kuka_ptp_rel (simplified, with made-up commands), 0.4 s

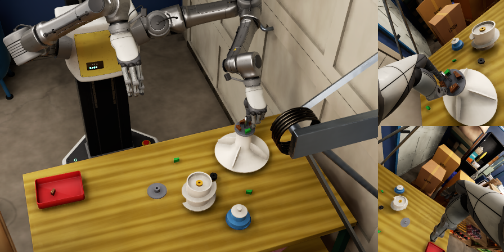R joints 118 39 -58 67 -100 102 -127, 614 12 527, 0 0 -100, 100 0 0, 104, tips 9 -10 133, 25 112 135, 7 113 135, -11 113 131. L joints 44 98 -49 123 68 -51 49, 582 457 170, -1 0 -100, -100 3 1, 7, tips 16 -34 134, 17 -67 136, 7 -48 71, -11 -45 62. Torso joints 630. Base. Camera 1824 -237 1544, -67 24 -70, 33 95 1

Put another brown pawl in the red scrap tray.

L: PTP_REL {A1 2.33, A2 0.86, A3 1.46, A4 -0.10, A5 3.85, A6 -2.35, A7 -1.80}
L: GRIP(0.0)
L: SET_middle({middle_x 0.1, middle_y -1.1, middle_z -2.9})
L: SET_ring({ring_x 0.0, ring_y -0.8, ring_z -0.9})
